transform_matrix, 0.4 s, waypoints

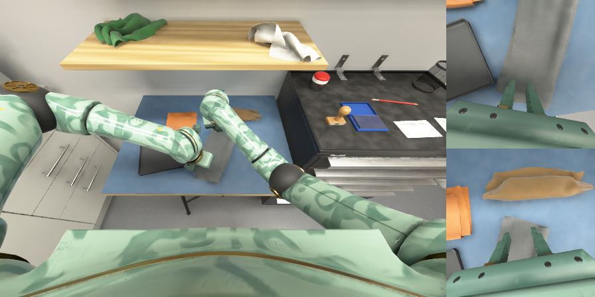R 550 8 882, 40 -8 -91, 10 -99 13, 42. L 382 82 865, 23 -8 -97, -35 -94 0, 22. Base. Head 0 58. Camera 128 0 1381, 53 0 -85, 0 -100 0
right matrix: 0.913 0.097 0.396 0.550 0.139 -0.987 -0.079 0.008 0.383 0.127 -0.915 0.882; gripper: 0.042
left matrix: 0.909 -0.348 0.228 0.382 -0.337 -0.938 -0.085 0.082 0.243 0.000 -0.970 0.865; gripper: 0.022
base: 0.000 0.000 0.000
head: -0.001 1.013

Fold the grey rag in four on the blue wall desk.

right matrix: 0.879 0.256 0.401 0.544 0.309 -0.949 -0.072 -0.009 0.362 0.187 -0.913 0.886
left matrix: 0.916 -0.348 0.198 0.379 -0.341 -0.937 -0.073 0.080 0.211 -0.001 -0.977 0.866
